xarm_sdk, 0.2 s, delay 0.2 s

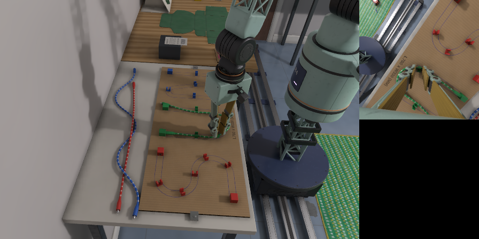R 535 398 39, 0 0 -100, 88 47 0, 23. Camera 677 1101 757, 0 -72 -70, -100 -4 4
arm.set_servo_cartesian([535.2, 398.3, 38.6, 179.9, -0.2, 118.1])
arm.set_gripper_position(113)

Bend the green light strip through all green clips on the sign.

arm.set_servo_cartesian([535.3, 398.3, 50.6, 179.9, -0.2, 118.1])
arm.set_gripper_position(126)
